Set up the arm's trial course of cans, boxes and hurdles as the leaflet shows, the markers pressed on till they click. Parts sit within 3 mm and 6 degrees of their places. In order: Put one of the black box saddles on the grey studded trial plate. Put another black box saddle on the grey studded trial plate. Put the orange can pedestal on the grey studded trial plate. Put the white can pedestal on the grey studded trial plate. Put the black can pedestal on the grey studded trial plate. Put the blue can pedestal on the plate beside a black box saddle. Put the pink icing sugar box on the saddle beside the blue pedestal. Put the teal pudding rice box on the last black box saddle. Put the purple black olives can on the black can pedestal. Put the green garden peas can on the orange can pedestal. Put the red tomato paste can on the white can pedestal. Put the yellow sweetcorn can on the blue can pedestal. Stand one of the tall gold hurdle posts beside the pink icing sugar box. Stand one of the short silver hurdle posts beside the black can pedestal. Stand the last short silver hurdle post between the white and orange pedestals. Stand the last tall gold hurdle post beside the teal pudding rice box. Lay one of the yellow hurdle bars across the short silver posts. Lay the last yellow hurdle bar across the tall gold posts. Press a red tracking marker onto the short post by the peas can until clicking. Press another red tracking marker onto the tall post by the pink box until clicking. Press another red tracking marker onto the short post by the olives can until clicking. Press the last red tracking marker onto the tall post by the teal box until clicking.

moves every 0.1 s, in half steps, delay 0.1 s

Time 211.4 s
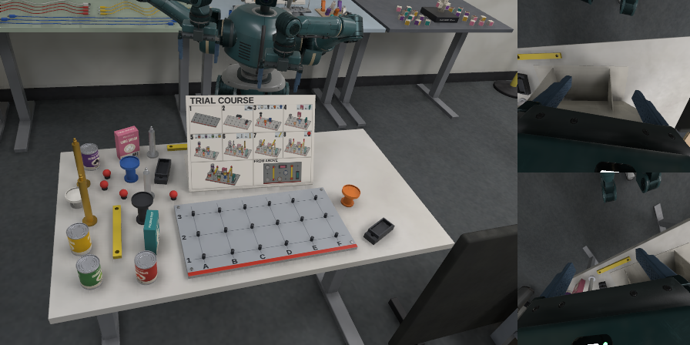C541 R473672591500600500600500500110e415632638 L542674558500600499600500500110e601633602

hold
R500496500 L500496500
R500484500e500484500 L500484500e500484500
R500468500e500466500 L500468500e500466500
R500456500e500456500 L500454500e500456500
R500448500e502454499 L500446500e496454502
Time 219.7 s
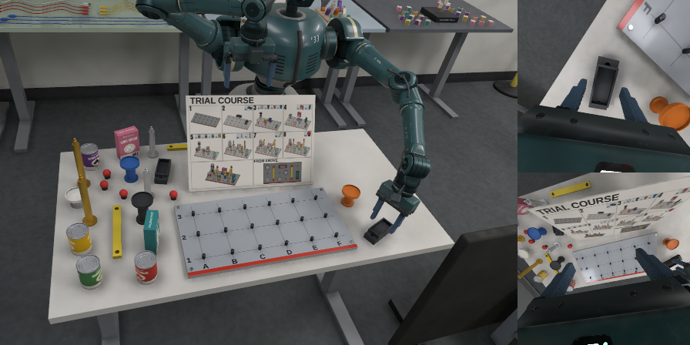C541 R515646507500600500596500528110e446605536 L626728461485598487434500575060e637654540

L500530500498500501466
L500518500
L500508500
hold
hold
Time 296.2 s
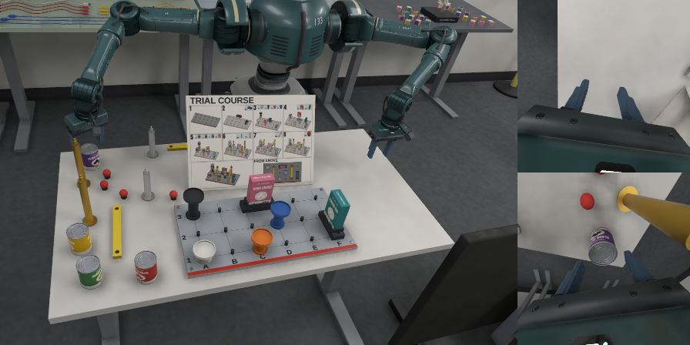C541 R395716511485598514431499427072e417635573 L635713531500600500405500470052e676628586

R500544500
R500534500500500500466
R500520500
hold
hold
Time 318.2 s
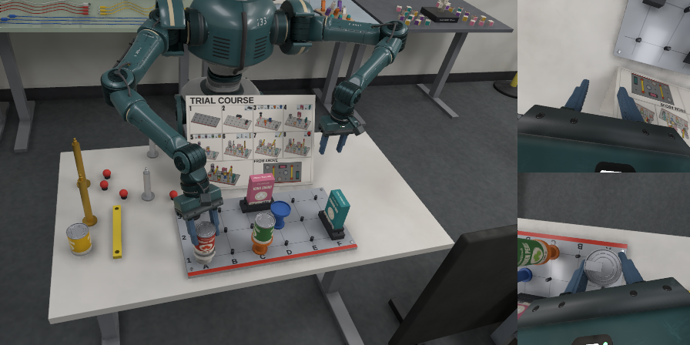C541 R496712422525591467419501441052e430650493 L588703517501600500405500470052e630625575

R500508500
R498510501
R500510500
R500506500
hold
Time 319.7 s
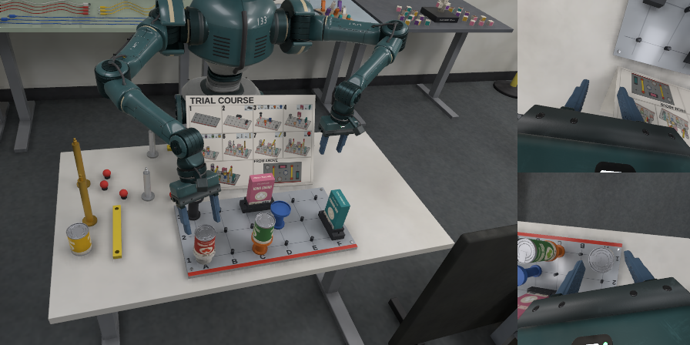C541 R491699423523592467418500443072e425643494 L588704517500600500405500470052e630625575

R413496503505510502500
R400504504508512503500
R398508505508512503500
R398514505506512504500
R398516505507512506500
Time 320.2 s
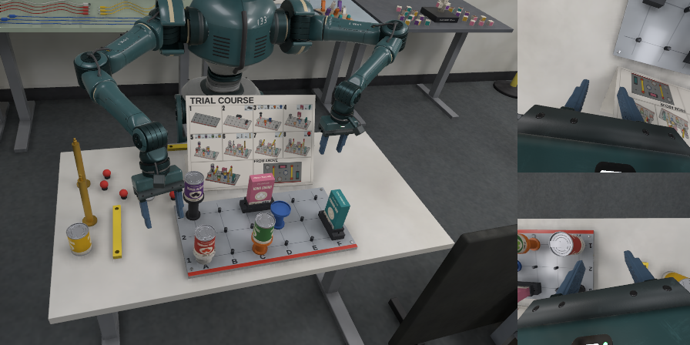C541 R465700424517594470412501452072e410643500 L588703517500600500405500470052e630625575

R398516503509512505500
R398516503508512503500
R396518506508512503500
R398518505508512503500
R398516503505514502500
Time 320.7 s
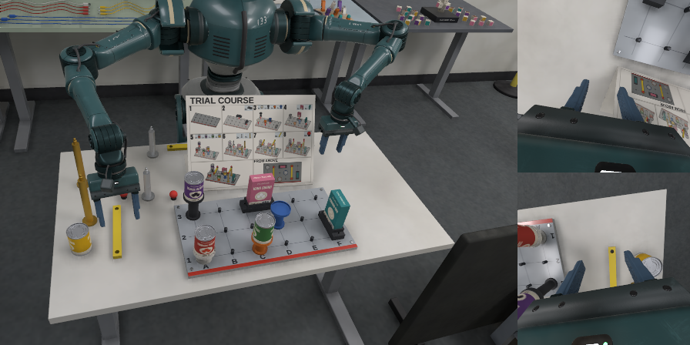C541 R437704425511596476407501462072e400643507 L588703517500600500405500470052e630625575

R400516504505512502500
R409520505508510503500
R426524504505510502500
R451530503503506501500
R472532501503504501500
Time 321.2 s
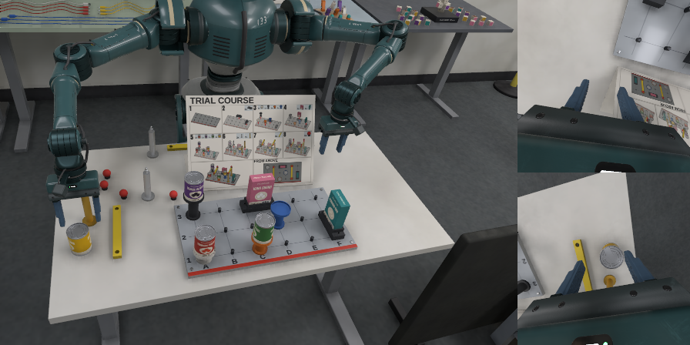C541 R416710426507597479404501471072e396644510 L588703517500600500405500470052e630625575

R489520500
R498508501
hold
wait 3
R502500499
hold
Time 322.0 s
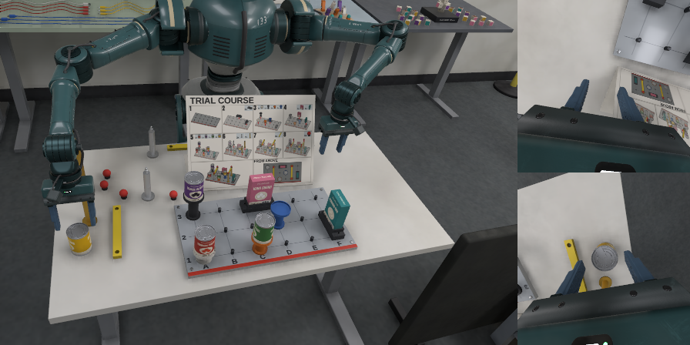C541 R414713426507598480404501472072e396646510 L588703517500600500405500470052e630625575

hold
hold
R500512500
R500528500e505504496
R500544500e508508494
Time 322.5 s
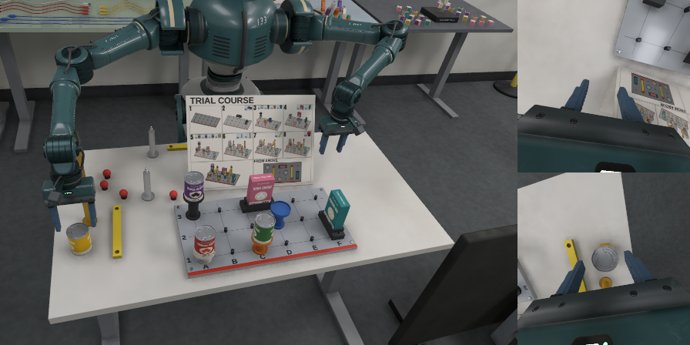C541 R414716426507598480404501472072e397647510 L588704517501600500405500470052e630625575

R500548500
R498546501
R500534500500500500466
R500518500
R500508500
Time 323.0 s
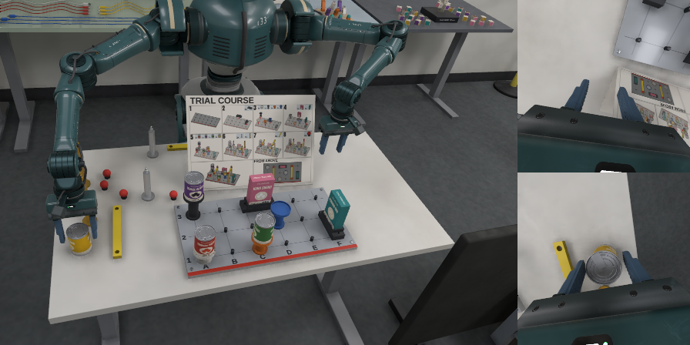C541 R414726426507598480404501472057e399650508 L588703517500600500405500470052e630625575

hold
hold
R502480499500500500490
R507458501500498500490
R521442504500494500490
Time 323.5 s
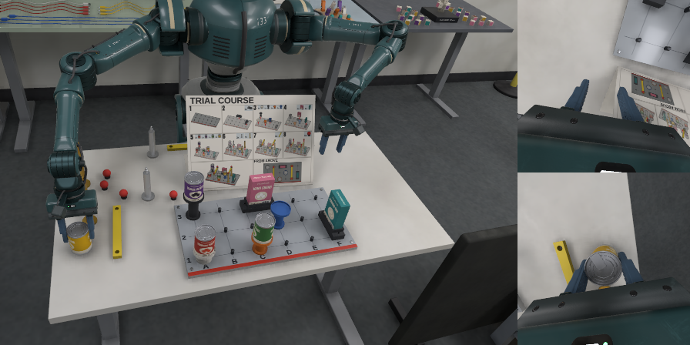C541 R415722426507598480404501472052e398648509 L588704517501600500405500470052e630625575

R539436510500490500500
R563438516500484500500
R577444520500478500500
R586446521500476500500
R589446522500478500500
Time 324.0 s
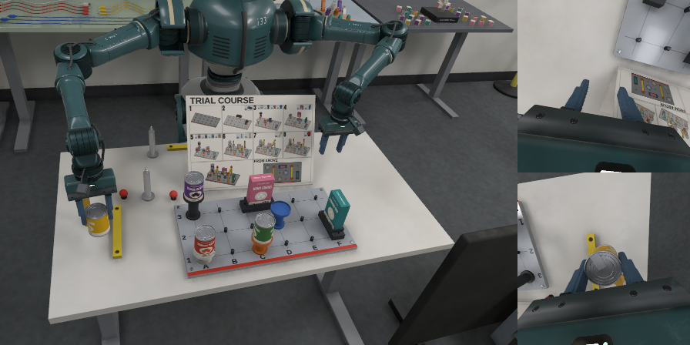C541 R429708430509598481409500458052e396644510 L588703517501600500405500470052e630625575

R589446522502478499500
R589446522501476497500
R589446522499476498500
R587448523500476500500
R587446523500476500500e531478476
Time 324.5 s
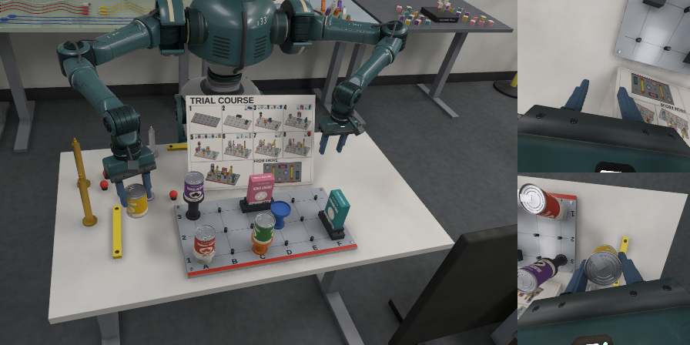C541 R456692436514598484422501438052e402639505 L588703517501600500405500470052e630625575

R587446523500476500500e535476475
R587446523500478500500e541478474
R590450524502476499500e549482471
R593460522500476500500e550484475
R596474523500474500500
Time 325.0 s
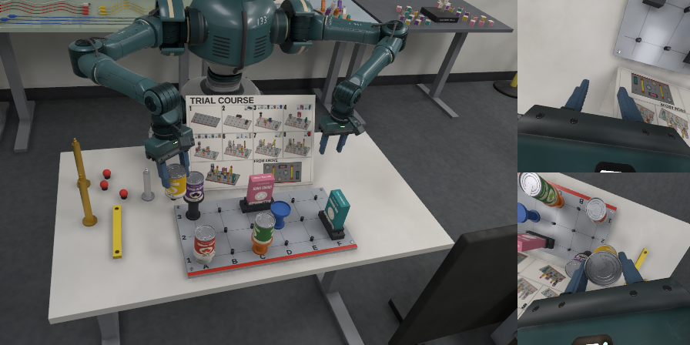C541 R480679443517598487437501422052e413634498 L588703517501600500405500470052e630625575

R599490526500474500500
R601500526499474498500
R597518525499474498500
R595530526500474500500
R595536526500474500500
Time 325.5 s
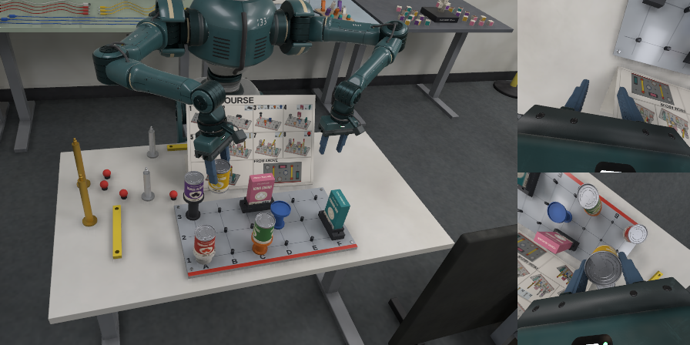C541 R507681450519598492459501409052e431635492 L588703517501600500405500470052e630626575

R594536524500474500500
R594536524499474498500
R594538524499476498500
R594536524500476500500
R592538525500474500500
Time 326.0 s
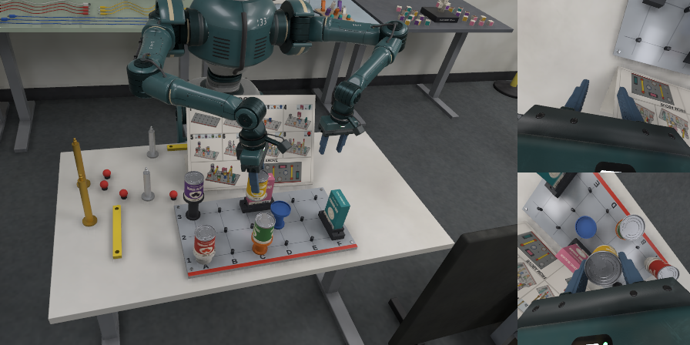C541 R533691456521598497481501402052e453640490 L588703517501600500405501470052e630626575

R583538522499478498500
R568540520499482498500
R544542512498488501500
R521538504498494501500
R507522501
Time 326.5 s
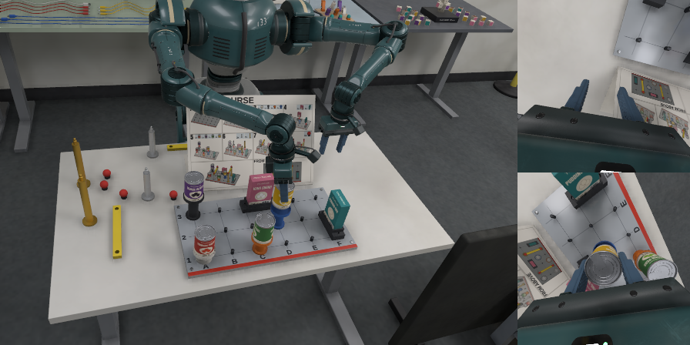C541 R548703460521598500496501400052e469645494 L589704517501600500405500470052e630626575

R500506500
hold
hold
R500500500
R500504500
R500508500
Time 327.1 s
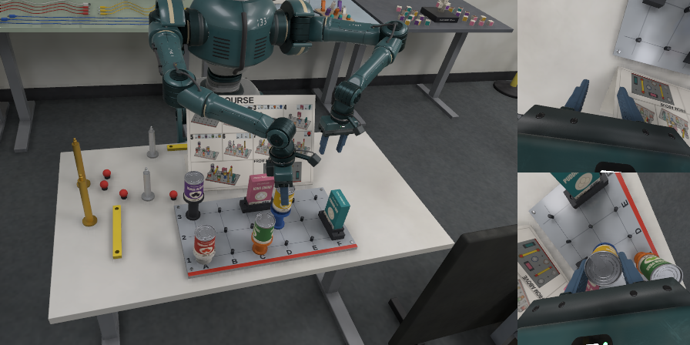C541 R548704460521598500496501400052e469646494 L588703517500600500405500470052e630626575

R498510501
R498510501
R500510500
R500508500
R500504500
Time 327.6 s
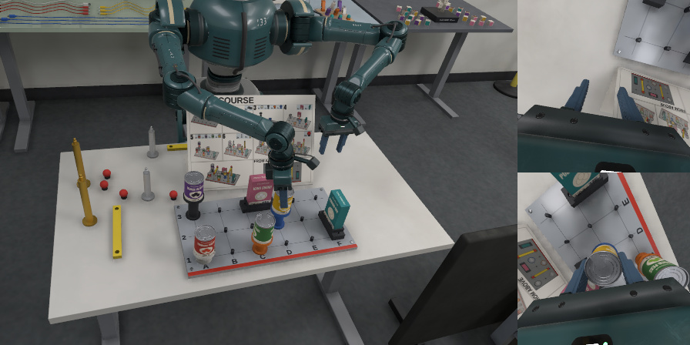C541 R548707460521598500496501400052e469647494 L588703517500600500405500470052e630626575

hold
R500500500
hold
R500502500500500500512
R500500500
R500496500
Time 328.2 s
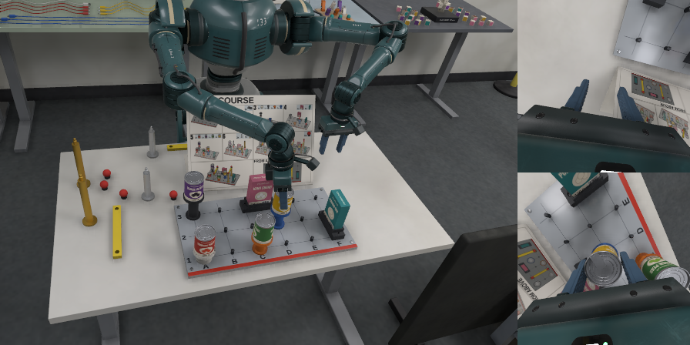C541 R548707460521598500496501400064e469648494 L588703517500600500405500470052e630626575

R502482499
R500466500
R501450502
R500444500
R500450500
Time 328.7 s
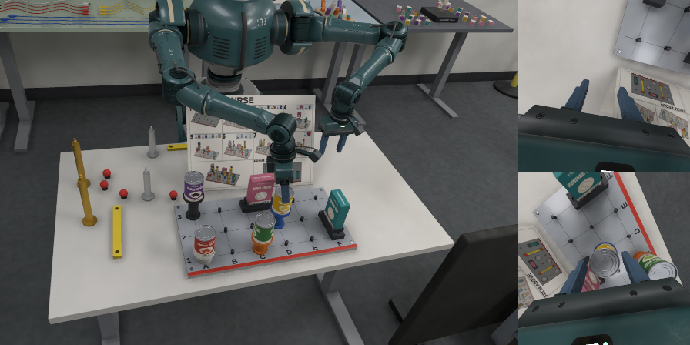C541 R548697461521598500496501400064e469642493 L588703517500600500405500470052e630626575

R500462500
R500480500
R500494500
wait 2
B500502500
B499505500
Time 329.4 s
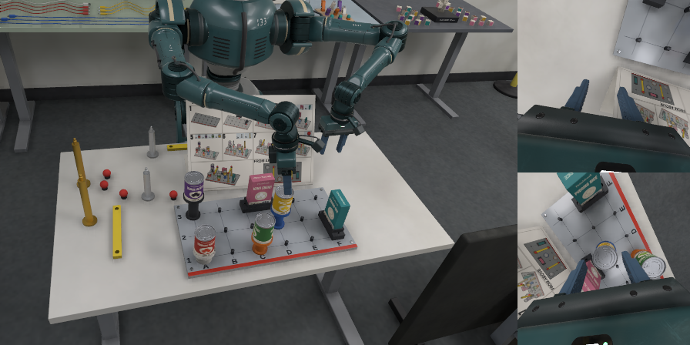C541 R548692461521598500496501400064e469640493 L588703517501600500405500470052e630626575

B498511500
B497517501
B495522501
B494526501
B494529500
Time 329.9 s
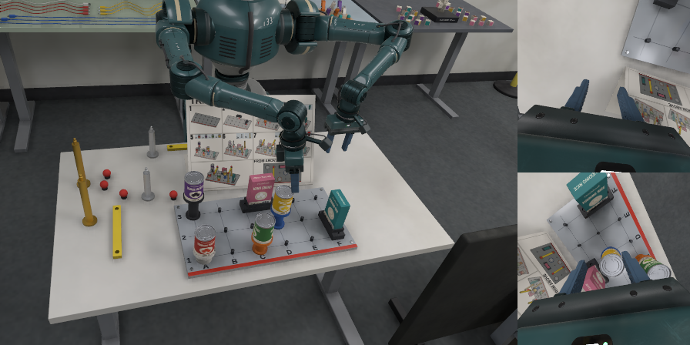C541 R555692464521598500496501400064e475640496 L595703520501600500405501470052e636626579

B494532500
B493535501
B493536501
B493536501
B493535501
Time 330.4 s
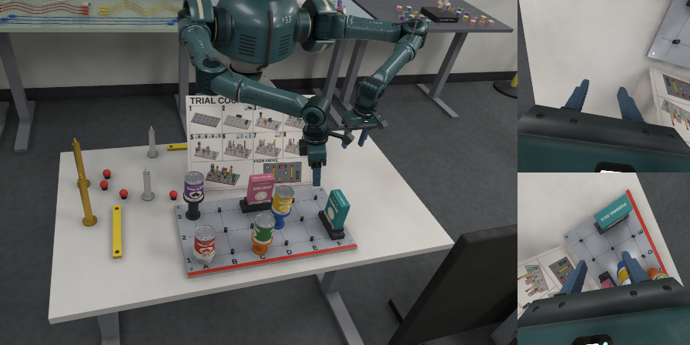C541 R573692474521598500496501400064e495640506 L613703530500600500405500470052e656626589

B493534501
B494532501
B494528500
B495524500
B496519500
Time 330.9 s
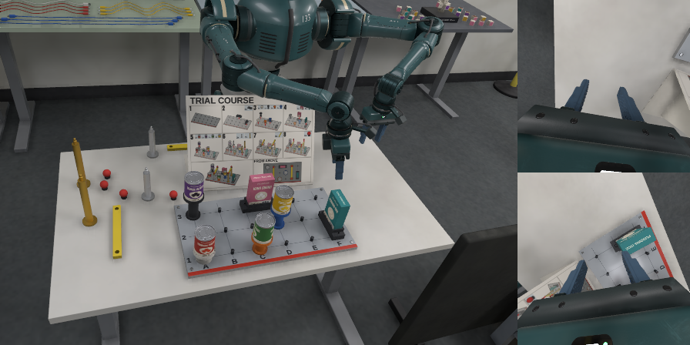C541 R589692482521598500497501400064e510640514 L629704539500600500405500470052e670626598

B497514501
B498508501
hold
hold
hold
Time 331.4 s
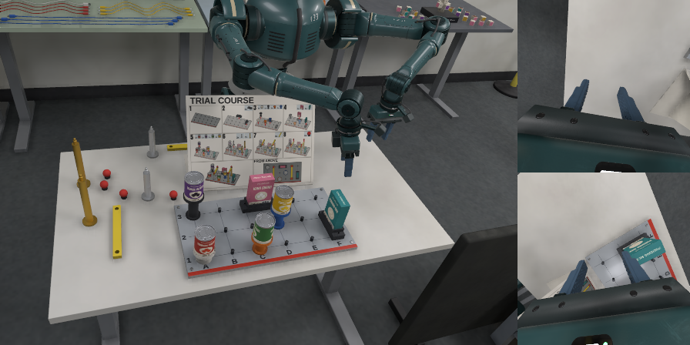C541 R594692485521598500497501400064e513640516 L633703542500600500405500469052e674626600

hold
hold
hold
R496498500500500500476
R478490500500502500500
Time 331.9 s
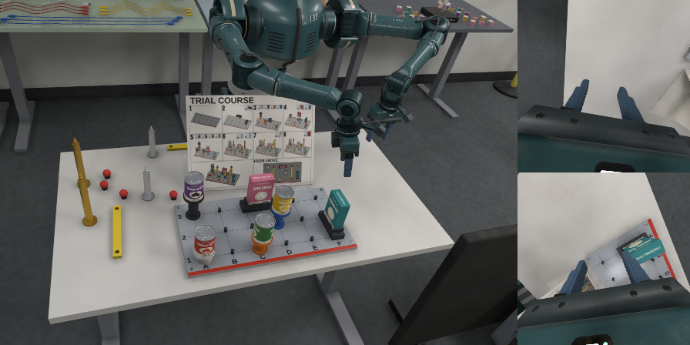C541 R593692485521598500497501400064e513640516 L633703541501600500405500469052e674626600

R455482501501504502500
R426484500501504502500
R408490501501506502500
R394496500502508504500
R390496502502508504500
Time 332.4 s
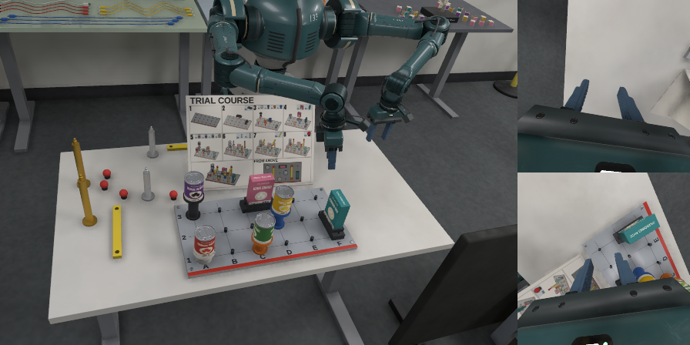C541 R576689485520598499493500400040e492638513 L633703541500600500405500469052e674626600

R389496502502506504500
R389496502502506504500
R388496500502508504500
R388496500502508504500
R389496502502508506500
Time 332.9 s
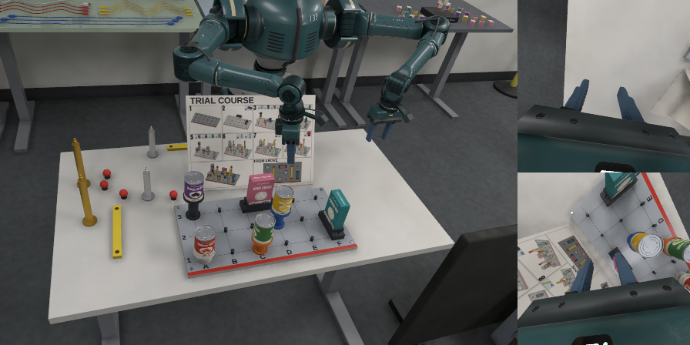C541 R546687485517598498486500401040e465638518 L633703541500600500405500469052e674626600

R389496502500508506500
R390496500500506504500
R390496500502506504500
R390498502502508504500
R390496502502508504500
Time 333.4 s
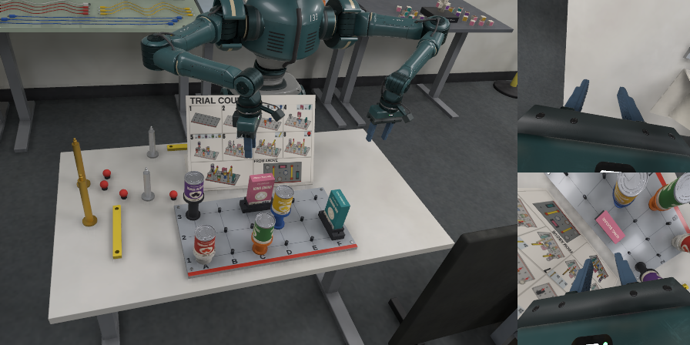C541 R516686485513599497479500402040e444638530 L633703541500600500405500469052e674626600

R390496502502508504500
R390496502502508504500
R389496502502508504500
R388494500502508504500
R390496500502506506500
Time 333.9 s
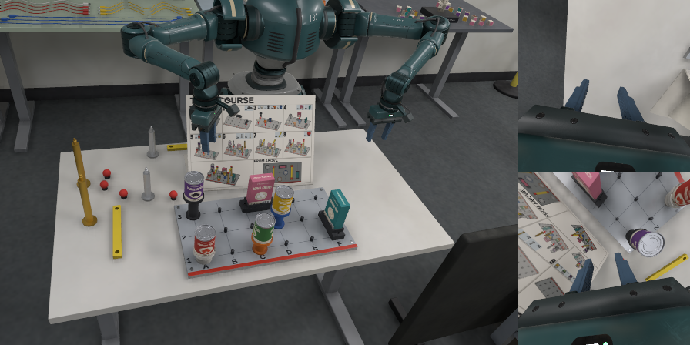C541 R489685486511599497472500404040e431637542 L633703541500600500405500469052e674626600

R390496502502506506500
R390496502502508504500
R389496502502508504500
R390496502500508504500
R390494500500508504500
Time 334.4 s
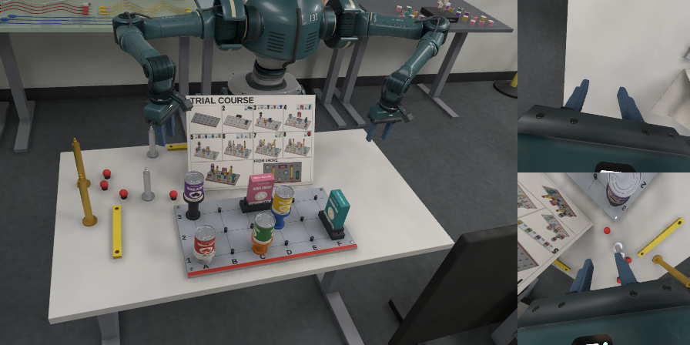C541 R455684486507600498465500406040e421637558 L633703541500600500405500469052e674626600

R388494500502508504500
R390496502502508504500
R390496502502508504500
R390496502502508504500
R389496502502508504500
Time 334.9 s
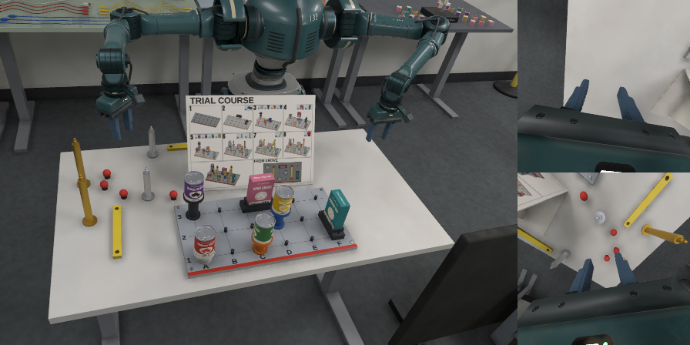C541 R425683487504600498458500409040e419636563 L633703541500600500405500469052e674626600

R392496501502506504500
R403500501500506504500
R416506502500506504500
R442518500502504504500
R469528498
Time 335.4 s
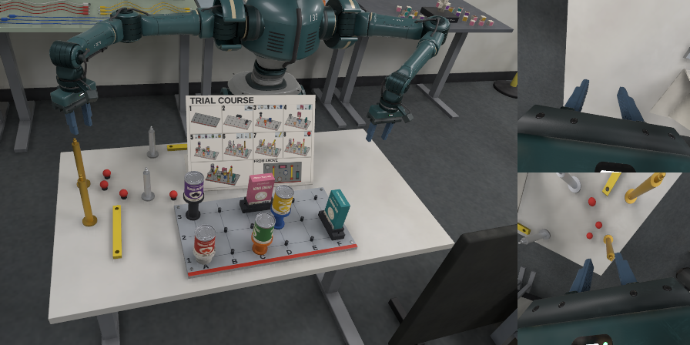C541 R399683488501600499453500412040e421637559 L633703541500600500405500469052e674626600

R488522498
hold
R500500500
hold
R499502498
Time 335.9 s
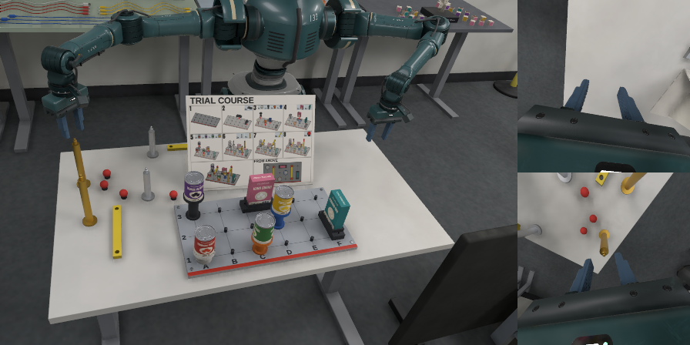C541 R397687488501600500453500412040e421637559 L633703541500600500405500469052e674626600

R500518500
R500536500500502500500
R500554500
R502566499
R501560502
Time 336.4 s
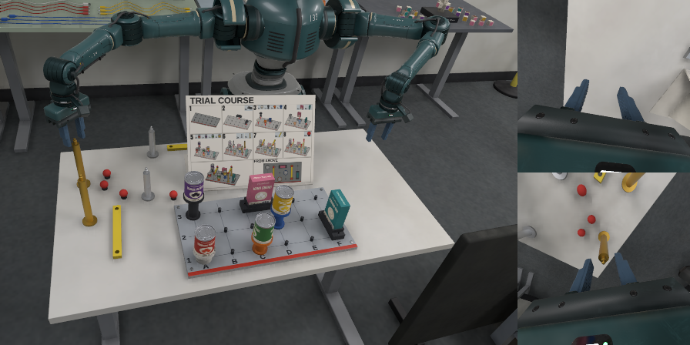C541 R397696487501600500452500412040e421638559 L633703541500600500405500469052e674626600

R500544500498500501460
R498524501
R500510500
hold
hold
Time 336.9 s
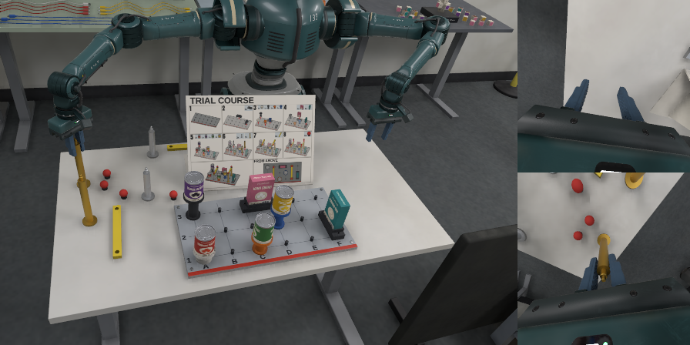C541 R397704487500600499452499412019e421639559 L633703541500600500405500469052e674626600

hold
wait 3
R497500499
hold
hold
hold
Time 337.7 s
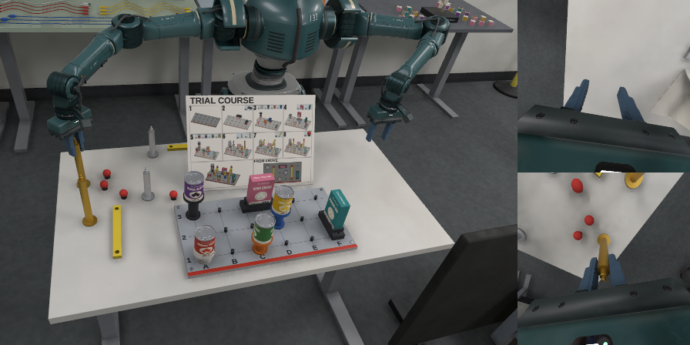C541 R396704487501600499452500412019e421639558 L633703541500600500405500469052e674626600

R500478500
R503454501500500500500
R515430500
R532418500500502500500
R558422498500504500500
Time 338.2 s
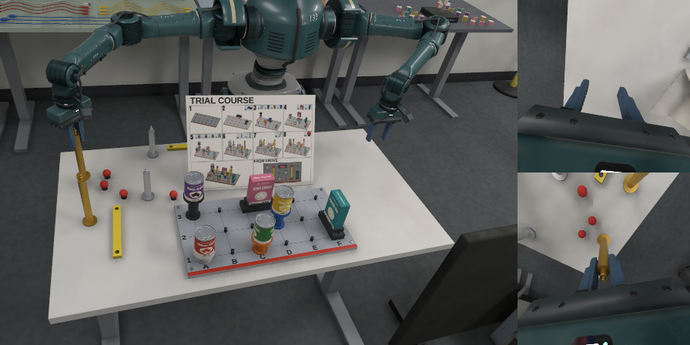C541 R399693487500600499452499412019e420638560 L633703541501600500405500469052e674626600

R578432501
R591438500502504499500
R592440499
R594442498499504498500
R596444497499504498500
